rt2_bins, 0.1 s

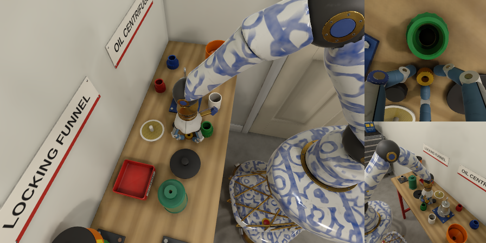R 472 -158 14, 0 0 -100, 24 97 0, 36, tips 0 -27 146, 22 12 146, -22 13 146. Base. Camera 474 164 665, 3 -51 -86, -100 4 -6

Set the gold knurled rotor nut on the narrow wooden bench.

0 128 128 128 128 128 128 161 128 127 129 129 129 129 127 128 129 128 128 128
